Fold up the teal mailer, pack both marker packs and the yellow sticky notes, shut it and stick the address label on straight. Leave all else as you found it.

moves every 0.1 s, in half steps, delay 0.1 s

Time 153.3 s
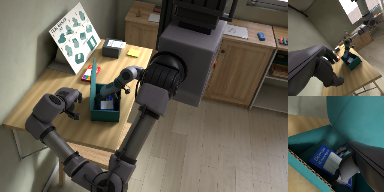C541 R480782552500600500401500485087t515497624i525598625m505598625r489540562l473538555e582726546 L455706464506594534482534408052t515487624i523420626m505420625r489460566l473462559e497698375

Rl500499503
hold
Rr500500501l500500501
R500498500
R500486500
R500468500
R502442501500498500500
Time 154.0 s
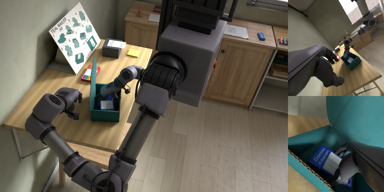C541 R479780552500600500401500485086t515496624i525597625m505598625r489540566l473537559e582726546 L455706464506594534482534408052t515487624i523420626m505420625r489460566l473462559e497698375

R506420502
R506408500
R512412502
R539444521501502498500
R565478545501504498500
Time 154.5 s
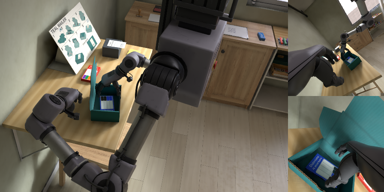C541 R481760552499600500401499484086t515496624i525597625m505598625r489540566l473538559e584725553 L455706464506594534482534408052t515487624i523420626m505420625r489460566l473462559e497698375

R548496573501508498500
R508502595501510496500t500498500i500502500m500501500
R478500601501512498500t500496500i500504500m500504500
R466496600501512498500
R457494601501514498500
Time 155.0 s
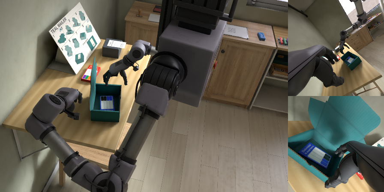C541 R488757572502600501400502491090t515494624i525599625m505599625r489540566l473538559e591715576 L455706464506594534482534408052t515487624i523420626m505420625r489460566l473462559e497698375

R452492597502514501500
R451490593502514501500
R447486593502516501500
R442484589501516503500
R437486586501514503500
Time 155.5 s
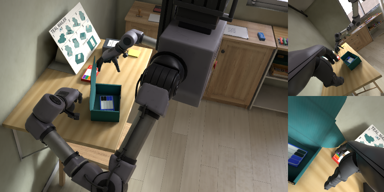C541 R476754599502600501400502505094t515492624i525601625m505601625r489540566l473538559e577710587 L455706464506594534482534408052t515487624i523420626m505420625r489460566l473462559e497698375

R429490578501514503500
R419494570501514503500
R410504554501510503500
R409512535501508503500
R442510513
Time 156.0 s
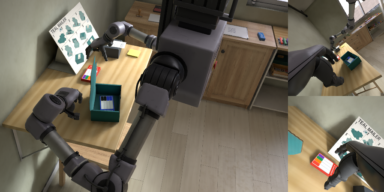C541 R455752620501600500401501517094t515492624i525601625m505601625r489540566l473538559e554707590 L455706464506594534482534408052t515487624i523420626m505420625r489460566l473462559e497698375

R480504501
hold
hold
hold
hold
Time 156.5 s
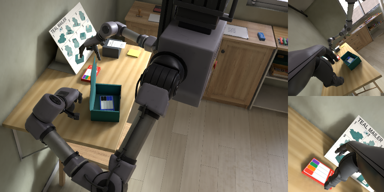C541 R448753621500600500402500519094t515492624i525601625m505601625r489540566l473538559e546706588 L455706464506594534482534408052t515487624i523420626m505420625r489460566l473462559e497698375

hold
R503500499
hold
hold
hold
R500536500497498501500
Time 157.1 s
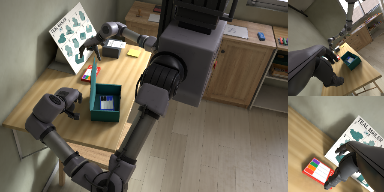C541 R448753621500600500402500519094t515492624i525601625m505601625r489540566l473538559e546706588 L455706464506594534482534408052t515487624i523420626m505420625r489460566l473462559e497698375

R501572498
R502586494
R501582496502500501500
R502574501
R500564500
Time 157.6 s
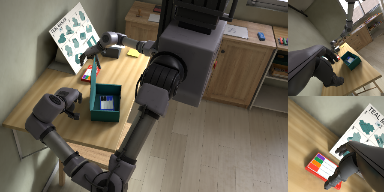C541 R448770621500600499402500518094t515492624i525601625m505601625r489540566l473538559e543708585 L455706464506594534482534408052t515487624i523420626m505420625r489460566l473462559e497698375

R500552500503500499500
R501538498
R500520500
hold
hold
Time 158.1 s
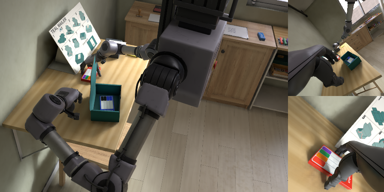C541 R448783621500600500402500518094t515492624i525601625m505601625r489540566l473538559e538708582 L455706464506594534482534408052t515487624i523420626m505420625r489460566l473462559e497698375

Rt500501500i500498500m500498500
Rt500504500i499494500m500495500
Rt500504500m500495500
Rt500504500i500495500m500495500
Rt500504500i500495500m500495500
Rt500504500i499495500m500495500
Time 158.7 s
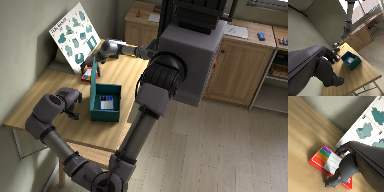C541 R448783621500600500402500518084t515497625i525594625m505596625r489540566l473538559e538708582 L455706464506594534482534408052t515487624i523420626m505420625r489460566l473462559e497698375

Rt500504500i500495500m500495500
Rt500504500i499495500m500495500
Rt500504500i499495500m500495500
Rt500499500i500499500m500495500
Rt499500500i500499500m500499500
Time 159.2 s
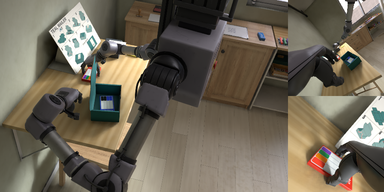C541 R448783621500600500402500518072t515502625i524588625m505589625r489540566l473538559e538708582 L455706464506594534482534408052t515487624i523420626m505420625r489460566l473462559e497698375

Rt500507500i500497500m500498500r500500499
Rt500514500i500494500m500496499r500500497l500500498
Rt501517500i499492500m500494499
Rt501515500r500500497l500500497
Rt501515500i499490500m500492499r500500497
Rl500500498
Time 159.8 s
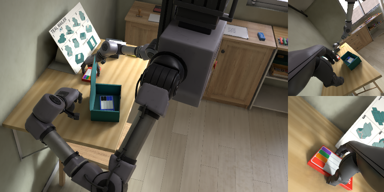C541 R448783621500600500402500518069t515504624i524587625m505587625r489540562l473538557e538708582 L455706464506594534482534408052t515487624i523420626m505420625r489460566l473462559e497698375

Rr500500497l500500498
hold
Rt501516500r500501497l500501498
hold
R499498502r500501498l500501498
hold
